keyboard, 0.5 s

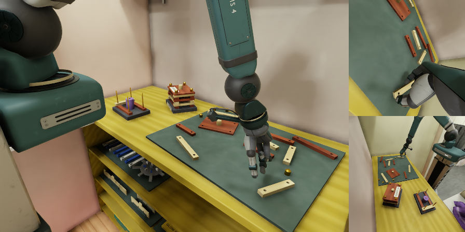R 217 358 428, 1 89 -45, 69 32 65, 23, tips 15 21 124, 16 74 126, 6 44 75. Base. Camera 424, 0 42 91, 100 1 0

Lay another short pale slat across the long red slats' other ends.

> d4 f6 s49 e6 j1
